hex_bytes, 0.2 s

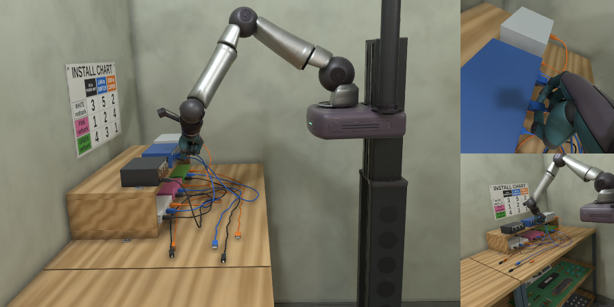R -186 351 1454, -29 95 7, 13 -3 99, 2, tips 14 37 105, 18 62 109, 7 45 62, -10 43 56, -22 41 51. Base. Camera 496, -1 22 97, 100 5 0

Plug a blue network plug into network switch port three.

8257F68137D980F850FFF800800800800800800800800800800800800800800800800800800
